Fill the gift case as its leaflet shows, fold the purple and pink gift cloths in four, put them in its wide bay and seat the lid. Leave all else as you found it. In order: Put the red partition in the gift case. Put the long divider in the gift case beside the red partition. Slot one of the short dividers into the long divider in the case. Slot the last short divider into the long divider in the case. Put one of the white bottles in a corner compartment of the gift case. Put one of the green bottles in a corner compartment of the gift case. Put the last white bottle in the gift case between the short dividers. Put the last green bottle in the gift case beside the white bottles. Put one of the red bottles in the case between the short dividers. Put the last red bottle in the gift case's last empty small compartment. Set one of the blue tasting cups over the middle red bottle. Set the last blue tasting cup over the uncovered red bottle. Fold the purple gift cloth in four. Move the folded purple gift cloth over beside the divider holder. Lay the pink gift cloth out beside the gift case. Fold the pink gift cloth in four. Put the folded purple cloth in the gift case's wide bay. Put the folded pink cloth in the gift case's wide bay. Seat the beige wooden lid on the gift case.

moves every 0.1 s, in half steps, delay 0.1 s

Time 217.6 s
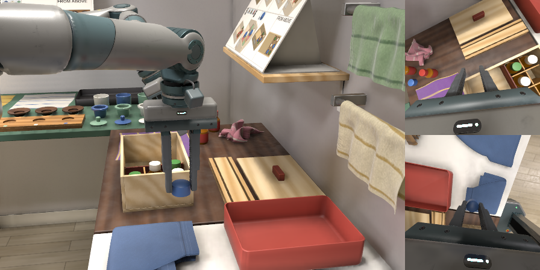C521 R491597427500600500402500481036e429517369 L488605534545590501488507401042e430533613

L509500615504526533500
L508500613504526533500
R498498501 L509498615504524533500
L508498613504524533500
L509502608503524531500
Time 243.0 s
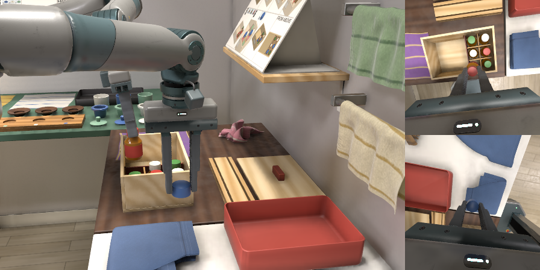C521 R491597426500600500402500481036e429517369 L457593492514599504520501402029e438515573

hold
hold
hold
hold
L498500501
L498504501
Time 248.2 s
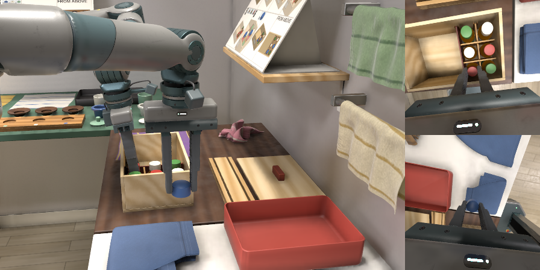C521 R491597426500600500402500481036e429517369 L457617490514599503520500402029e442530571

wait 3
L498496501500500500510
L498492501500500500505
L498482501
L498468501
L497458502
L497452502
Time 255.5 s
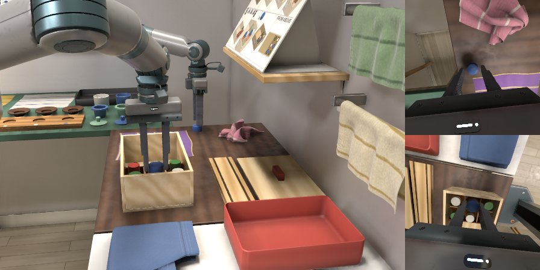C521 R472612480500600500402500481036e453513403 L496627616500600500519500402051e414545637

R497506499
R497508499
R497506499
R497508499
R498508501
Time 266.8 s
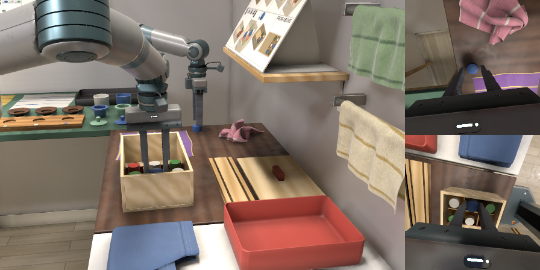C521 R472616480501600500402501480036e454516403 L495627616500600500519500402051e414545637

R499530498
R498532497
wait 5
R496532498
hold
hold
hold
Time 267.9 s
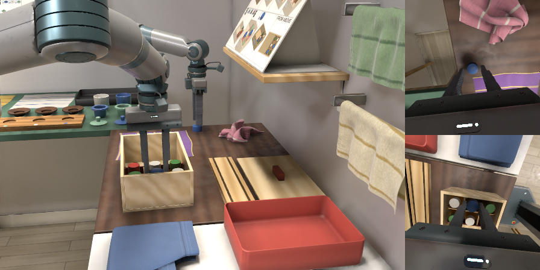C521 R472616480501600500402501480036e454517403 L495627616500600500519500402051e414545636

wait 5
R496530498 L500502500
R496528498 L500506500
R496524498 L499514498
R496520498 L501522497500500500497
R496516498 L501526497
R496510498 L499528498
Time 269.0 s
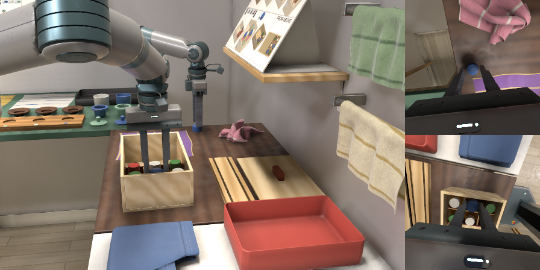C521 R472616480501600500402501480036e454517403 L495629616500600500519500402048e414546636

R496506498 L499522498
R496504498 L497516499
hold
hold
hold
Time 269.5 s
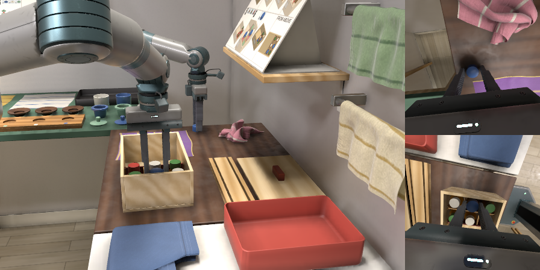C521 R472616480500600500402500480036e454517403 L495633616500600500519500402048e414548636

L499500498500500500497
R497502499
L499500498500500500493
hold
L497498499500500500494
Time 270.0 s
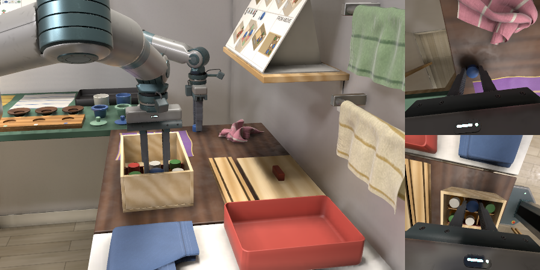C521 R472616480500600500402500480036e454517403 L495634616500600500519500402038e414548636

hold
R498502497500500500510
hold
L499498498500500500493
R497498499 L497498499500500500504
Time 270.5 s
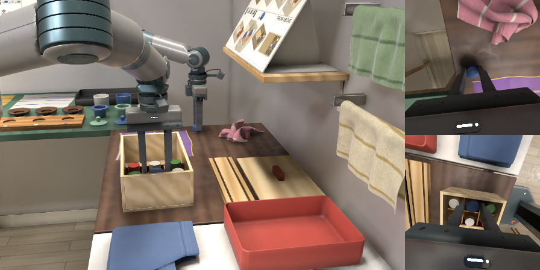C521 R472616480500600500402500480046e454517403 L495634616500600500519500402036e414548636

hold
R498498501500500500492
hold
hold
L499498498
R497500499500500500506
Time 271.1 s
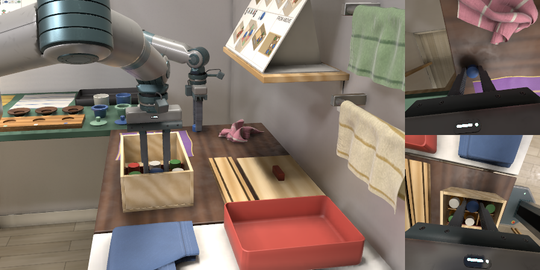C521 R472616480500600500402500480038e454517403 L495634616500600500519500402036e414548636

hold
hold
hold
R499498498
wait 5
R497494499 L497494499
R497488499 L497486499
R497474499 L496474498
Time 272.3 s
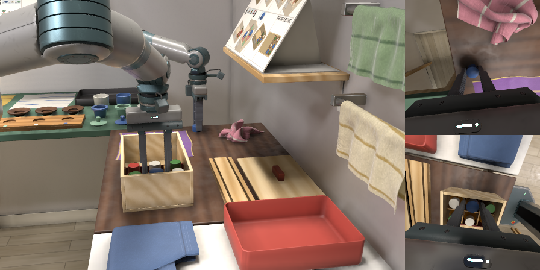C521 R472616480500600500402500480044e454517403 L495634616500600500519500402036e414548636

R499462498 L495462492
R498452494500498500500 L490450476
R498448485500496500500 L483444459
R500448467500488500500e487488487 L473442434e501464497
R501454442500480500500e468484449 L464442414
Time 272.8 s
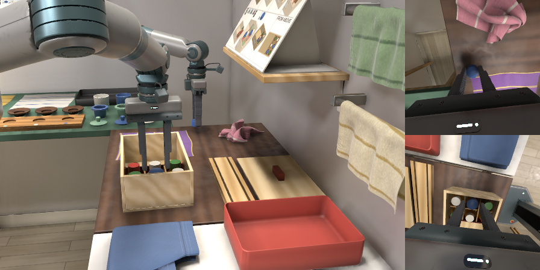C521 R472609479500600500402500479044e452514401 L494627613500600500519500402036e413545637

R504462417500470500500 L459442398
R505468395502464499500 L457444390
R506472383500460500500 L456442388
R507472380500458500500 L456442388e518464477
R508474377498458501500 L456444388e521464473
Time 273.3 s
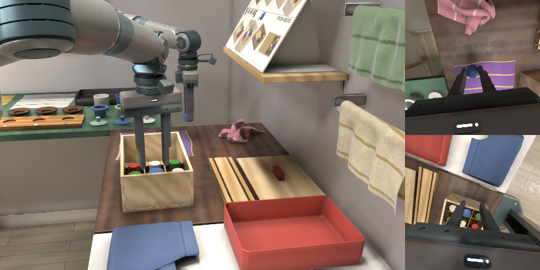C521 R473602464501600501408501461044e443513386 L487616594501600500519500402036e413538637

R506474378498456501500 L456446388e523464469
R506474378498456501500 L456452386e527472464
R505474381500456500500 L457460383e533474455
R505476388499460498500 L460472381e540480447
R505478400499464498500 L461484378e542488443
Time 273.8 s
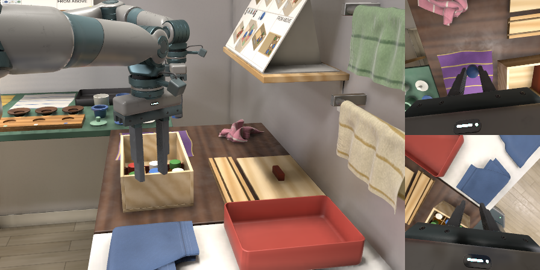C521 R475597439500600501424501435044e429518368 L479606572500600500519500402036e417530631

R504482424497472499500 L463492374e545490436
R503486448498482501500 L464496376e546492431
R499492472498490501500 L466498375e548492422
L464500376
L463500374
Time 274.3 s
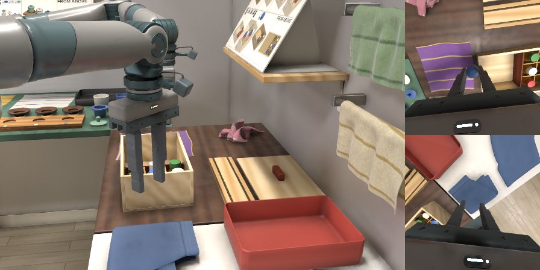C521 R476594424500600501437501423044e420522360 L472604547500600500519500402036e426527618

L463500374
L464500371
L464500371
R498498501 L465498373e537496397
L464500376e531492395
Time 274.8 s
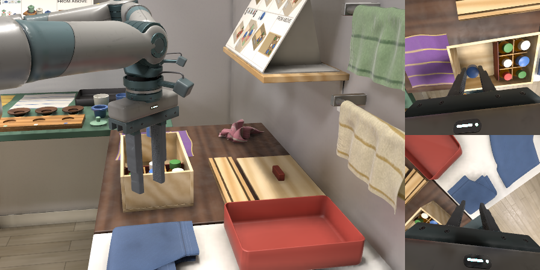C521 R476594424500600501437500422044e420522360 L465604522500600501519501402036e435527600

L466500379
L469502387
L473506404
L478512424
L486516447
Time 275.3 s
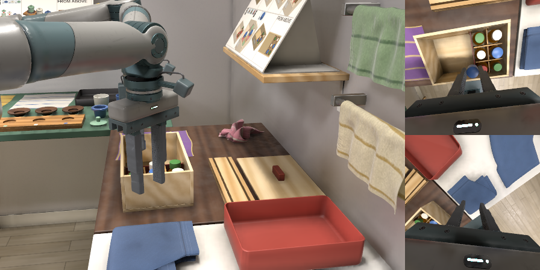C521 R476594424500600501437500422044e420522360 L459604498500600501519501402036e440526580

L492516465
L494512480
L497508488
hold
hold
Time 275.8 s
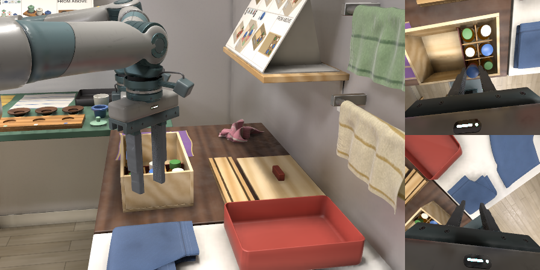C521 R476594424500600501437500422044e420522360 L457607490500600500519500402036e441528573

L497500499
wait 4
R498496504 L498498504
hold
hold
L497498502
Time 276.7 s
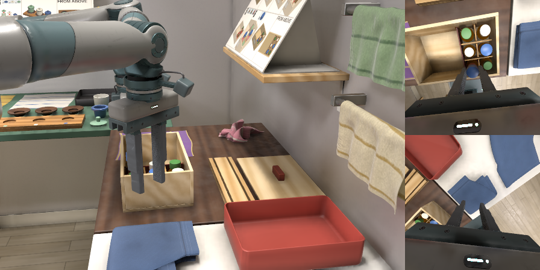C521 R476594424500600501437500422044e420522360 L457608490500600500519500402036e441528573

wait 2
L497500502500500500490
L497502502
L497506502
L497508502
L497512502
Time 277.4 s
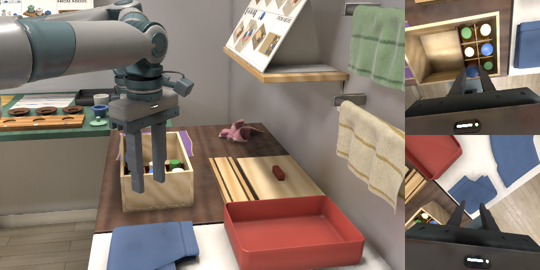C521 R476594424500600501437500422044e420522360 L457609490500600500519500402036e441529573

L498512501
L498512501
L498510501
L498508501
L497508502
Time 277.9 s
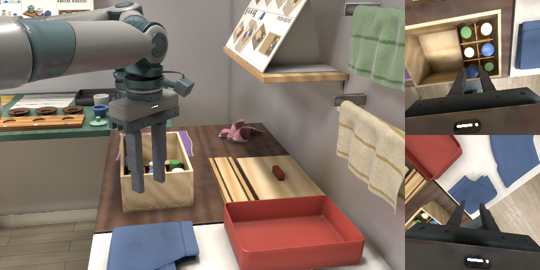C521 R476594424500600501437500422044e420522360 L457611490500600500519500402036e441530573

L497508502
L497508502
L498508501
L498508501
L498510501
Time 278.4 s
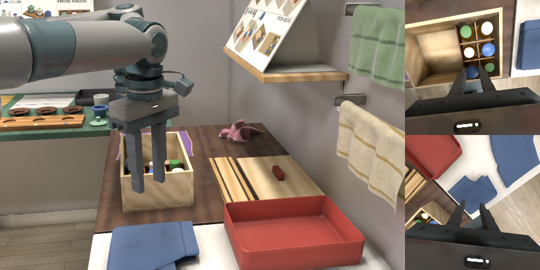C521 R476594424500600501437500422044e420522360 L457613490500600500519500402036e442531573

L498510501
L497510502
L497508502
L497508502
L498506501
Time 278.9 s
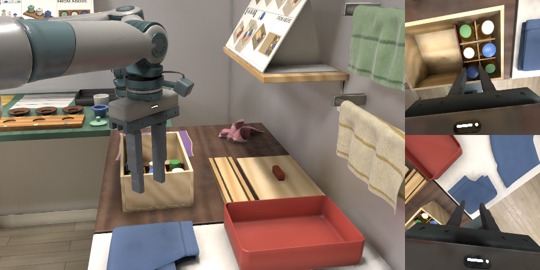C521 R476594424500600501437500422044e420522360 L457615490500600500519500402036e442533572

L498504501
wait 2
L498504501
L498508501
L498514501
L498520501
R498498501 L498524501
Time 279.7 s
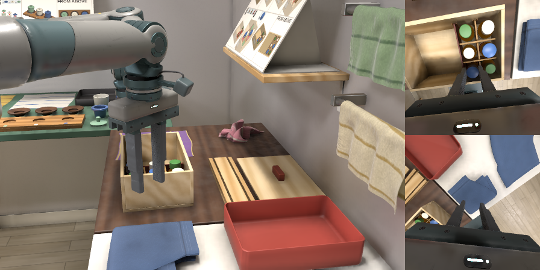C521 R476594424500600501437500422044e420522360 L457616490500600500519500402036e442534572

L497526502
hold
hold
L497528502
hold
hold
L497526502
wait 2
L497528502
hold
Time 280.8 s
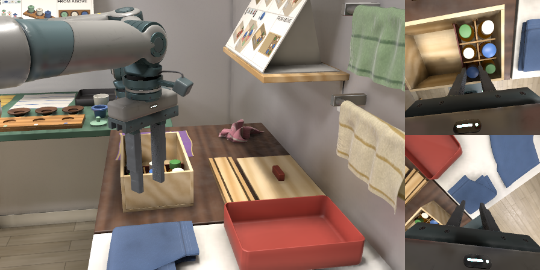C521 R476594424500600501437500422044e420522360 L457616490500600500519500402036e442534572

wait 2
L498510501
L497518502
L497516502
L497510502
L497504502
L497500502
hold
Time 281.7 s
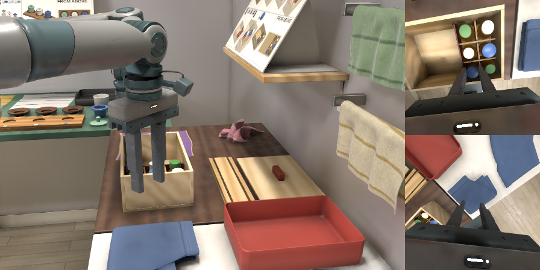C521 R476594424500600501437500422044e420522360 L457616490500600500519500402036e442534572

L497498502500498500504
hold
L497498502499500498510
L497498502499500498507
L498496501
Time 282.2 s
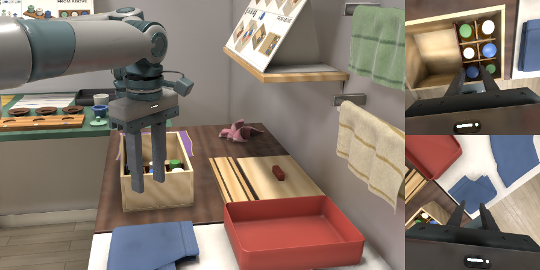C521 R476594424500600501437500422044e420522360 L457616490500600500520500402046e442534573

L498490501500500500500
L498480501
L498466501
L498454501
L498446501
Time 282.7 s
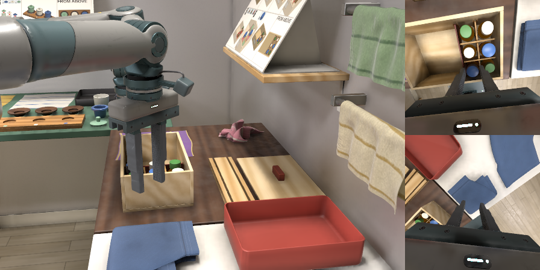C521 R476594424500600501437500422044e420522360 L457614490500600500520500402043e442533573

L497446502
L497456502
L497468502
L498482501
L498490501
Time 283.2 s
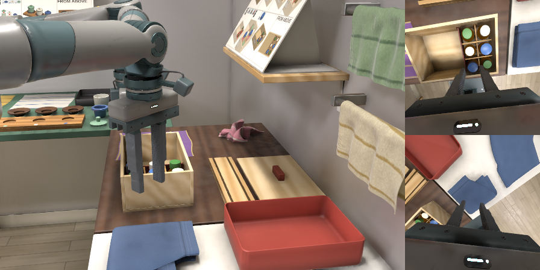C521 R476594424500600501437500422044e420522360 L457605490500600500520500402043e441527573

hold
hold
hold
R495498510 L495498508500504500500
R491500520499502498500 L493498519500508500500
R485502540499506498500 L488498538500516500500
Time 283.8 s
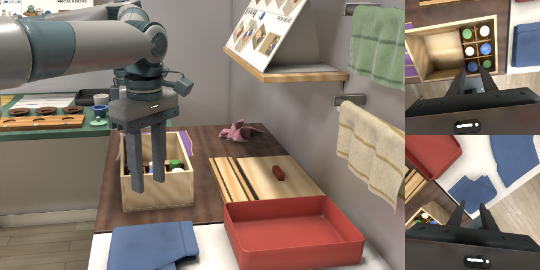C521 R476594424500600501437500422044e420522360 L457604490500600500519500402043e441527573

R479504560500512500500 L484498557500524500500e493500552
R473504581500514500500 L480498574500532500500e487496570
R470506595500518500500 L476498586500538500500
R465508602500518500500e555472557 L475498591500540500500
R465508605500520500500e557468564 L474498594500542500500
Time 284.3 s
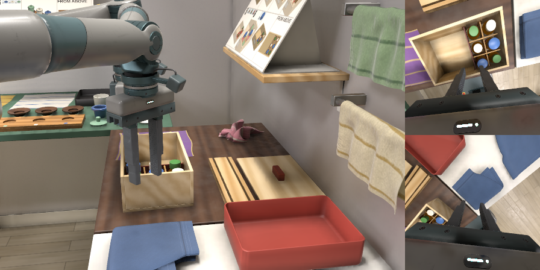C521 R472595436500600500432500427044e426519365 L454603501500600500503500400043e439526584

R466508607500518500500e559466571 L474498597500544500500
R466508607500518500500 L474500597501544502500
R465508605501518502500 L474498597501544502500
R465508605503520501500 L474498597501542502497
R465508605503520501500e554478586 L473498595502542499497
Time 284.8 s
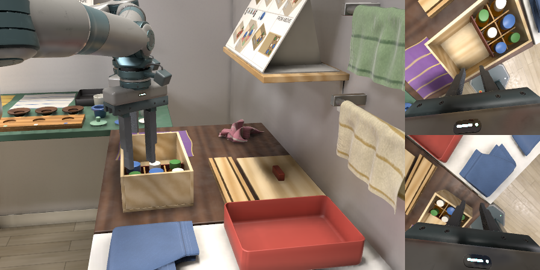C521 R466597456500600499423500436044e437513379 L450603519500600499474500404043e434527603

R465508605502520499497e553476592 L473500595502542499500
R464508608500518500500e553476599 L473500595500544500500
R463510606500518500500e551480603 L474500597501544502500
R466510607502518499500e546482606 L474498597501542502500
R466508607502520499500 L475498596501542502500
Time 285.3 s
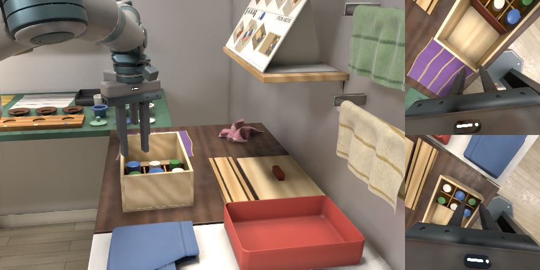C521 R460599477500600499415500447041e448508397 L445604538500600499446500416040e425529621

R466508607502520499500 L473498595500542500500
R465508605500520500500 L475500596500544500500
R466510604500518500500e530492611 L474508597502544499500
R466508604502518499500e524492613 L475514599502542499500
R466508604502518499500e519492613 L474524601502542499500
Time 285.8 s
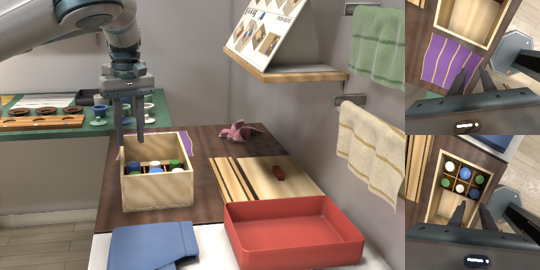C521 R454601498500600499409500459041e455505419 L441604558500600499424500435040e412531637

R465508605503520501500e515496614 L475530603501542502500
R465510602501520502500 L475538603501542502500
R465510602501518502500 L476542605501542502500
R467512601502516499500 L475544603502542499500e408530560
R467512601502516499500 L477544602502542499500e408524556
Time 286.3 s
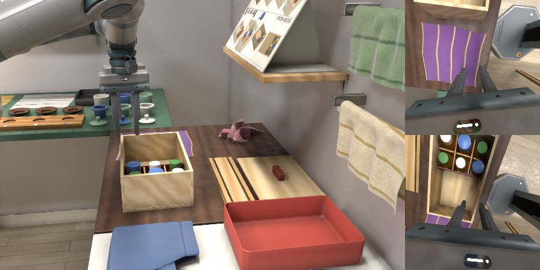C521 R448603519500600499404500472041e458503442 L436610578500600499409499460040e395537652

R467516601502516499500 L476546593502538499500
R469518600502514499500 L480550584502532499500
R471524596502512499500 L486556563502522499500
R474528590502510499500 L489560547500514500500
R477538576502508499500 L491560531
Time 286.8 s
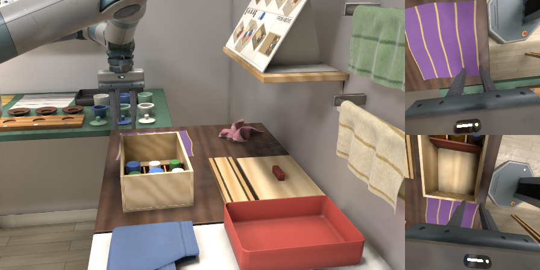C521 R442606540500600499402500482041e458505464 L432620596500600500401500483040e378542661

R482548561502506499500e491534572 L494554520
R487562544 L494540513
R492570529 L498526508
R495574515 L498512504
R495574508
